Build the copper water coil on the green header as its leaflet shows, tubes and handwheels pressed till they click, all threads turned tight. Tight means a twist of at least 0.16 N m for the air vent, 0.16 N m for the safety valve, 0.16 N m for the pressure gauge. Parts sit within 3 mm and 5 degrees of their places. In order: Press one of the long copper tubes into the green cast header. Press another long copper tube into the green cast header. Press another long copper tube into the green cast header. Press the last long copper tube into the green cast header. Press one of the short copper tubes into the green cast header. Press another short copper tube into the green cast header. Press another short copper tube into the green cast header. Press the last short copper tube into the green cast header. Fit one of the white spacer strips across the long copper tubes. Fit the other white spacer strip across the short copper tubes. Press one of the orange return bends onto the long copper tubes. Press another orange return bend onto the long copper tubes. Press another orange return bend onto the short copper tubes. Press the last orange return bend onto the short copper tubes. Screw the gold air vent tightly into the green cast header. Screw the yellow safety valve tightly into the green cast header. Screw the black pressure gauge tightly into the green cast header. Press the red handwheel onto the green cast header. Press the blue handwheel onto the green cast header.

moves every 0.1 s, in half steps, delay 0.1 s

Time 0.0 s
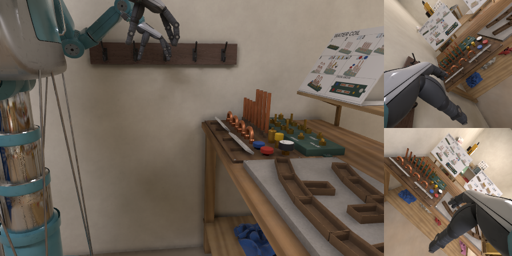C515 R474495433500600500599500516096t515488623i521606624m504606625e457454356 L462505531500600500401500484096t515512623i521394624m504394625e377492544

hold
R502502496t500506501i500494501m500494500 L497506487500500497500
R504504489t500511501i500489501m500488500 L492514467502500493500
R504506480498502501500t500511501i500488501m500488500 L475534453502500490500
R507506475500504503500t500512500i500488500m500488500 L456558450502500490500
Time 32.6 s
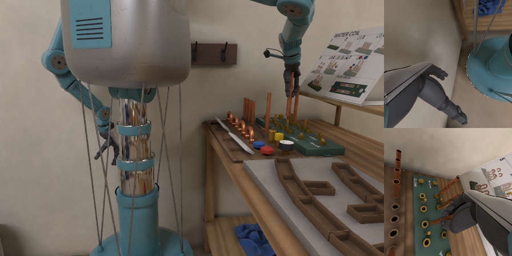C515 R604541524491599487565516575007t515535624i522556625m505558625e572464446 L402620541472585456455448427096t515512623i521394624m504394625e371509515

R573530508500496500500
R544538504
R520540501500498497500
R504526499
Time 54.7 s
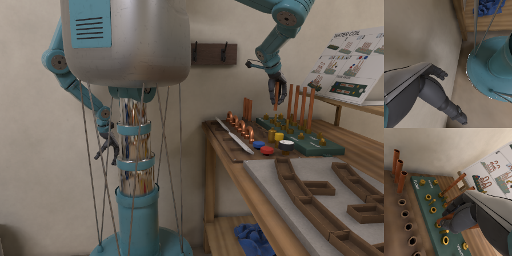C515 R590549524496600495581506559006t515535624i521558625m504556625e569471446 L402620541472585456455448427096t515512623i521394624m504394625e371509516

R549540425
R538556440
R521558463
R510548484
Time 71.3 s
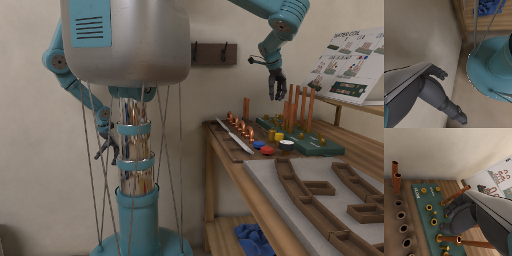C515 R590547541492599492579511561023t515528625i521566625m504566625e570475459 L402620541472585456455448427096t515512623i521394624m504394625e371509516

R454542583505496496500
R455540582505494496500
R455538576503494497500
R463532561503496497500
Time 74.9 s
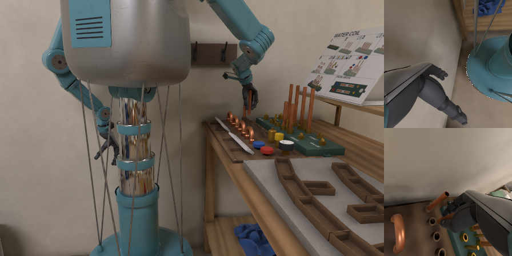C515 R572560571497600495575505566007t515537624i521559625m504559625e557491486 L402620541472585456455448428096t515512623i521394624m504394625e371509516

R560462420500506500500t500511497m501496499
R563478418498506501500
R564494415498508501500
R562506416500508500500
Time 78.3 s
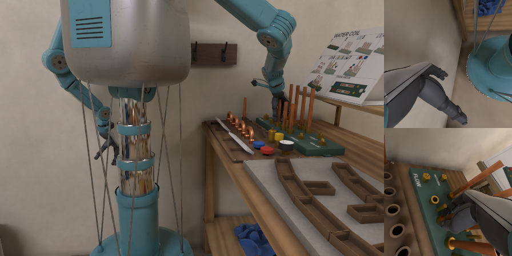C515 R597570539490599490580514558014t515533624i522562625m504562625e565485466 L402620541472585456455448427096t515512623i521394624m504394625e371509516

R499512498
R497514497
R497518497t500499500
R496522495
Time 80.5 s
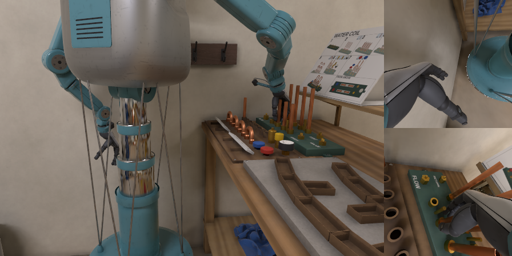C515 R598568540491599491580513558023t515528624i521566626m504566625e565485467 L402620541472585456455448427096t515512623i521394624m504394625e371509516

R487436522t500500501
R473450542500500500500
R461474561502502499500
R451496575502502496500
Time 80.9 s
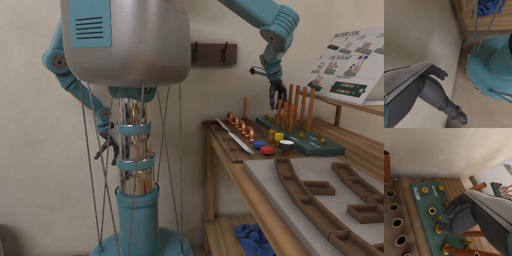C515 R594557546491599491580513558023t515528625i521566626m504566625e567482466 L402620541472585456455448427096t515512623i521394624m504394625e371509516

R449508582e477524568
R446514584502500496500
R446512584
R448512580503502497500
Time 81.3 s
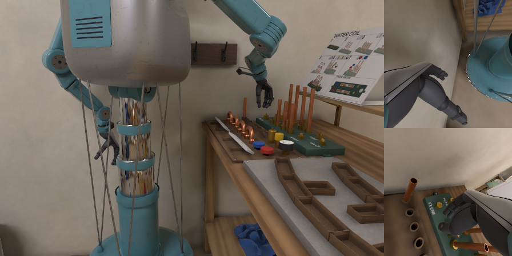C515 R583558563493599493581510558023t515528625i521566626m504566625e562487480 L402620541472585456455448427096t515512623i521394624m504394625e371509516

R453512573503502497500
R462510557502500496500
R473506539502500496500
R487502522
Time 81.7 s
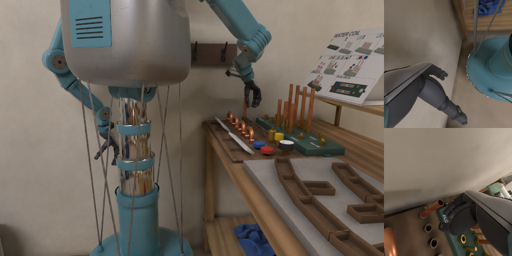C515 R574561576495600494582508557023t515528625i521566626m504566625e555490493 L402620541472585456455448428096t515512623i521394624m504394625e371509516

hold
R500502500
hold
hold
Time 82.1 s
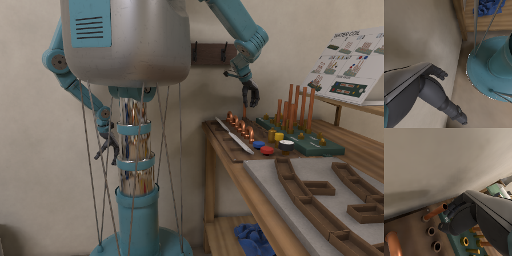C515 R573561578496600494582507557023t515528625i521566626m504566625e553491496 L402620541472585456455448427096t515512623i521394624m504394625e371509516

hold
R489502515
R480508531
R477522534502500499500
R483540526
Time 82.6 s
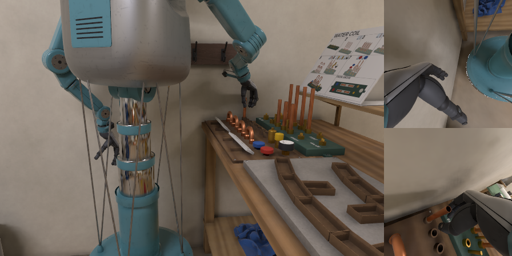C515 R571562581496600495582507557023t515528625i521566626m504566625e551491499 L402620541472585456455448427096t515512623i521394624m504394625e371509516

R491546514
R497542505t500504500i500495500m500497500
R498534501t500506500i500493500m500495500
R500524500t500506500i500493500m500495500
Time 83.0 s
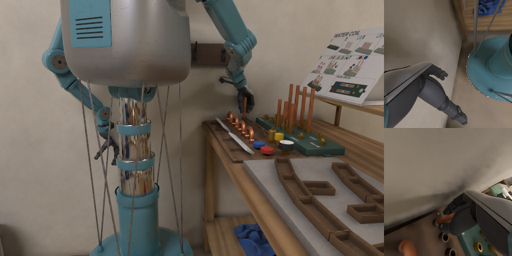C515 R568570585496600495582506557022t515529625i521565626m504565625e544493505 L402620541472585456455448427096t515512623i521394624m504394625e371509516

R500512500t500506500i500494500m500495500
Rt500503500i500498500m500497500
Rt500505498i500495498m500499499
Rt501508497i500493497m500498499
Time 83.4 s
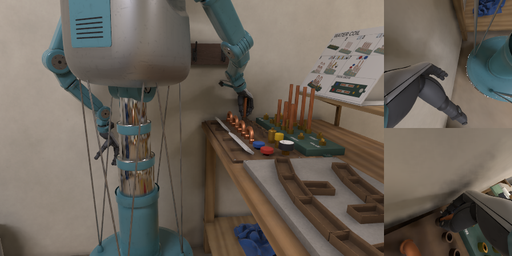C515 R568573585496600495582506557010t515534625i521558626m504559626e542493507 L402620541472585456455448427096t515512623i521394624m504394625e371509516

Rt501508497
Rt501509497m500497499
hold
hold
R500476500
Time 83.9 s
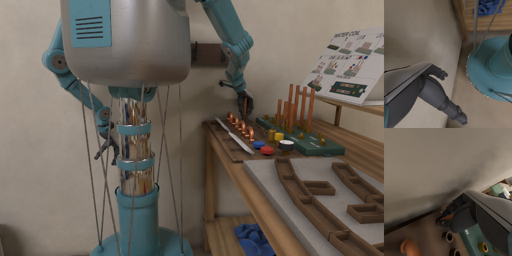C515 R568573585496600495582506557007t515536624i521556625m504559625e542493506 L402620541472585456455448427096t515512623i521394624m504394625e371509516

R503452497i499494498e536488477
R515430484
R529420466t501510497m500497498
R540418452500498500500t501511497i500493498m500496499
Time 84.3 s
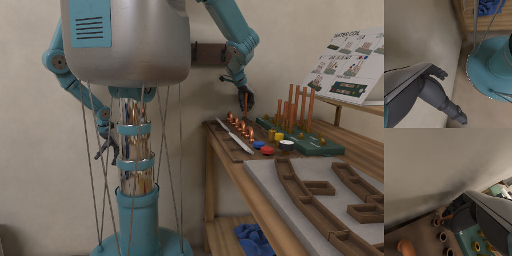C515 R570565584497600495582505557007t515536624i521556625m504559625e549491502 L402620541472585456455448428096t515512623i521394624m504394625e371509516

R548424442m500496498
R552426438
R554426437t501512496i499493497m501495498
R554428437498498501500
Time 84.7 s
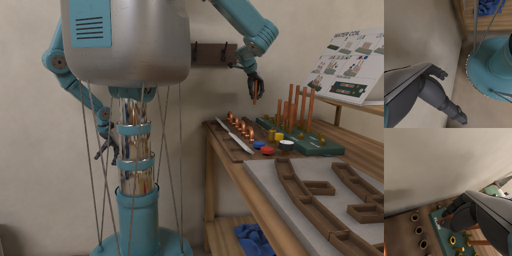C515 R579548573497600496582505558006t515536624i522555625m504559625e561486488 L402620541472585456455448427096t515512623i521394624m504394625e371509516

R552432438e542452436
R551442439
R547460445
R535496461
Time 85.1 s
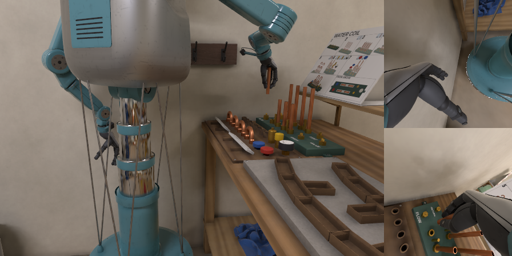C515 R590534560497600495581505558006t515536624i521555625m504559625e569477474 L402620541472585456455448427096t515512623i521394624m504394625e371509516

R521532476
R509568489
R503590497500498500500
R498602501
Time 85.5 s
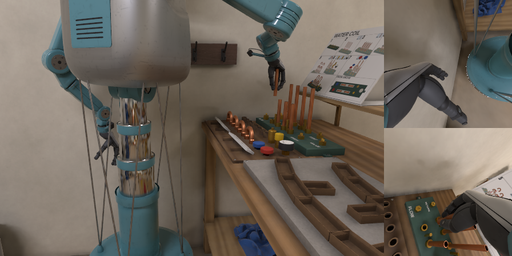C515 R595539554496600495581506558006t515536624i521555625m504559625e570477469 L402620541472585456455448427096t515512623i521394624m504394625e371509516

R500598500
R500578500
R499556498
R499530498
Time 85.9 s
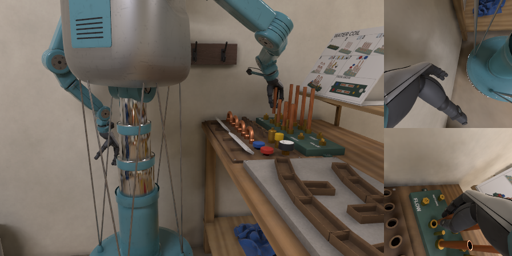C515 R595559554496600495580506559006t515536624i521555625m504559625e565485473 L402620541472585456455448427096t515512623i521394624m504394625e371509516

hold
hold
hold
R500500503
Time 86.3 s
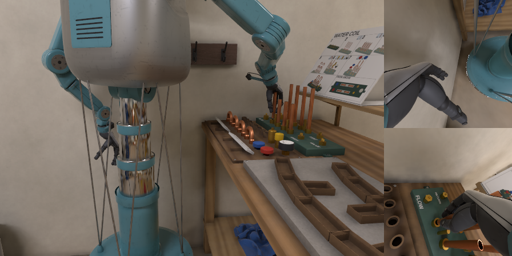C515 R595562553496600495580506559006t515536624i521555625m504559625e563487474 L402620541472585456455448427096t515512623i521394624m504394625e371509516

R498502504
R498504504
R498506501
R500506500
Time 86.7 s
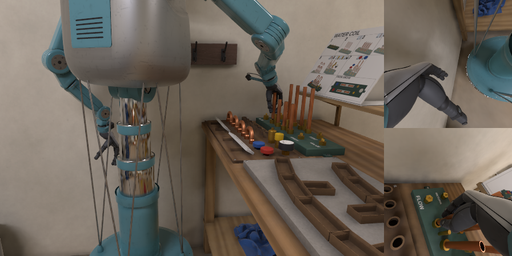C515 R595563554496600495580506559006t515536624i521555625m504559625e563487475 L402620541472585456455448427096t515512623i521394624m504394625e371509516

R500508500
R500508500
R500508500
hold
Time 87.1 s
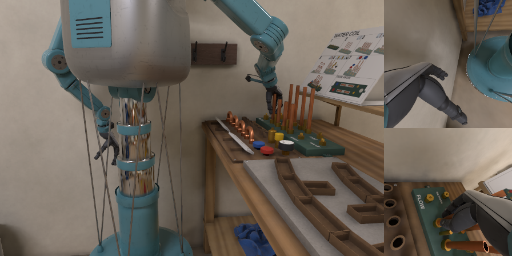C515 R595565554496600495581506559006t515536624i521555625m504559625e562488475 L402620541472585456455448427096t515512623i521394624m504394625e371509516

hold
R500500500
hold
hold
Rt503512496i499494498
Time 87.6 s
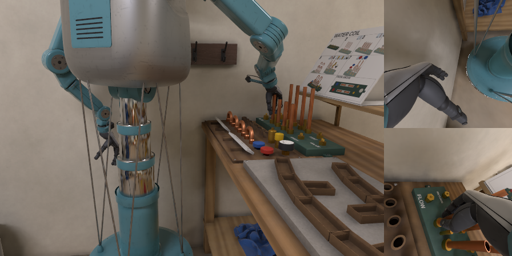C515 R595565554496600495580506559006t515536624i521555625m504559625e562488475 L402620541472585456455448427096t515512623i521394624m504394625e371509516

R500504500
R500510500t502509497i499495499m500496498
R500512500t500503499i500498499m500499499
R500512500498500501500t499499500i500500499m500501500
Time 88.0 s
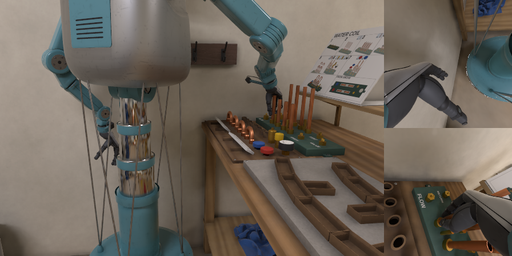C515 R595566554496600495580506559006t516536624i521556625m504559625e562488476 L402620541472585456455448427096t515512623i521394624m504394625e371509516

R501512502497500505500t499499500i500501499m500502500
R503510500494500508500t499498500i500502500m500502500
R503510500492500509500t500498500i500502500m500502500
R503512500492500509500t500495500i500506500m500505500
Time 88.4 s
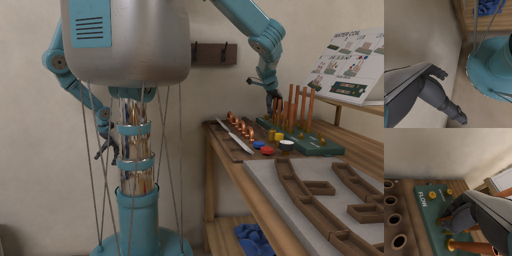C515 R595569554492599492580511559011t515534624i521557625m504561625e561489478 L402620541472585456455448427096t515512623i521394624m504394625e371509516

R501512502i500506500m500503500
R500510500m500502500
R499512498i500503501
R499514498t500499500
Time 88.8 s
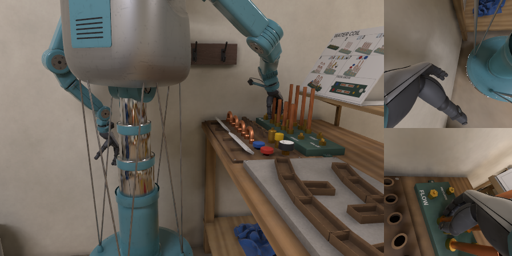C515 R595571554489599489580515558020t515529624i521563625m504565625e561489481 L402620541472585456455448427096t515512623i521394624m504394625e371509516

R497516497e498500507
R497520497
R496522495
R496524495
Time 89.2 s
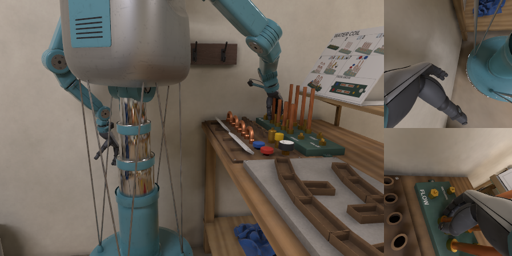C515 R595572554489599490580515559021t515529624i521565626m504565625e560488482 L402620541472585456455448427096t515512623i521394624m504394625e371509516

R496526493
R496530493
hold
hold
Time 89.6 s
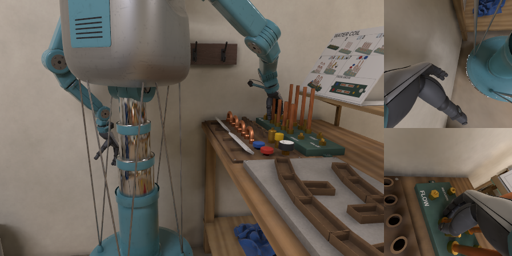C515 R596572555489599489580515559023t515527625i521565626m504565625e560489484 L402620541473585456455448427096t515512623i521394624m504394625e371509516

hold
Rt501503500
hold
R495520491t501502500i500501500m500501500
R497508497500500500500
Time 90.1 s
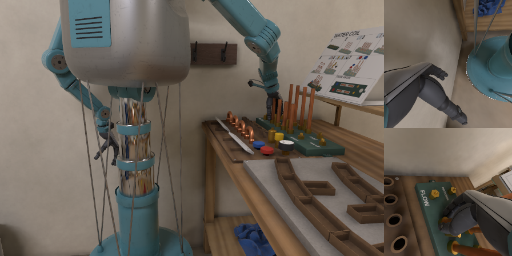C515 R596572555488599488579516559022t515527625i521565626m504565625e560489485 L402620541473585456455448427096t515512623i521394624m504394625e371509516

R500500500
R501496502t500502499
R500484500
R500464500
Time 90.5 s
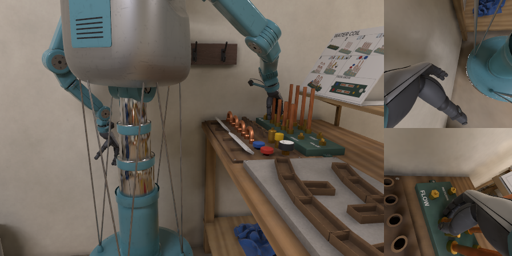C515 R596571555488598488579517559022t516529624i521566626m504565625e560488485 L402620541472585456455448428096t515512623i521394624m504394625e371509516

R502438499
R503416500t499499500
R500402500t499498500
R496396501e532458472
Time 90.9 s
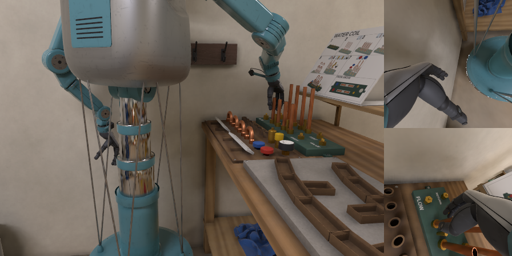C515 R596558555489599489580516558022t515529624i521566626m504565625e564485479 L402620541472585456455448428096t515512623i521394624m504394625e371509516

R487410498500502500500t500497500i500502499m500502500
R475434496502508499500i500502499
R458472494503516497500i500502500m500502500
R438510490503522495500
